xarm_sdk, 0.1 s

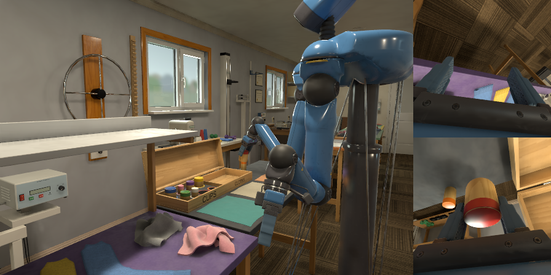R 412 -481 141, 39 -25 -88, 53 85 0, 55. L 252 539 94, 20 37 -91, -4 93 37, 94. Base. Camera 236 1239 441, 23 -97 -12, -97 -23 -1
right.set_servo_cartesian([411.6, -481.5, 140.8, -179.7, 27.9, 148.2])
right.set_gripper_position(499)
left.set_servo_cartesian([251.7, 539.2, 93.8, 157.6, 11.4, 177.7])
left.set_gripper_position(850)
base.move(0.0, 0.0, 0.0)

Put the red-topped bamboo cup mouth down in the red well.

right.set_servo_cartesian([424.9, -434.7, 139.5, -180.0, 28.3, 153.1])
right.set_gripper_position(430)
base.move(0.0, 0.1, 0.0)
